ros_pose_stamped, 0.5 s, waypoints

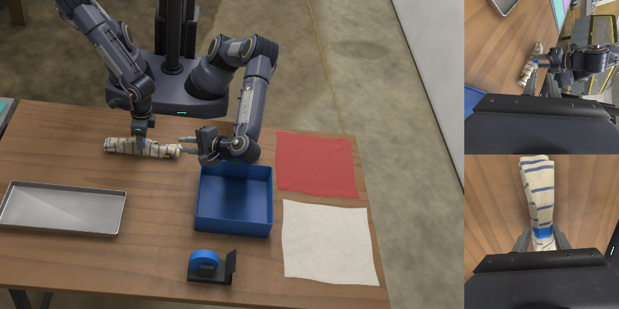R 394 -54 52, 0 0 -100, -100 0 0, 48. L 516 94 180, -43 -76 -48, -48 -26 84, 20. Base. Camera 1541 139 1248, -68 7 -73, -3 99 12
right_pose: {position: {x: 0.3945, y: -0.0537, z: 0.0516}, orientation: {x: 0.708, y: -0.707, z: 0.000, w: 0.000}}
right_gripper: {position: 0.0479}
left_pose: {position: {x: 0.5160, y: 0.0938, z: 0.1803}, orientation: {x: 0.792, y: -0.337, z: -0.057, w: 0.506}}
left_gripper: {position: 0.0201}
base: {forward: 0.0000, left: 0.0000, turn_left: 0.000}

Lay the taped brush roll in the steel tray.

right_pose: {position: {x: 0.3954, y: -0.0540, z: 0.0492}, orientation: {x: 0.708, y: -0.706, z: 0.000, w: 0.001}}
right_gripper: {position: 0.0449}
left_pose: {position: {x: 0.5159, y: 0.0937, z: 0.1802}, orientation: {x: 0.792, y: -0.337, z: -0.056, w: 0.506}}
base: {forward: 0.0000, left: 0.0000, turn_left: 0.001}
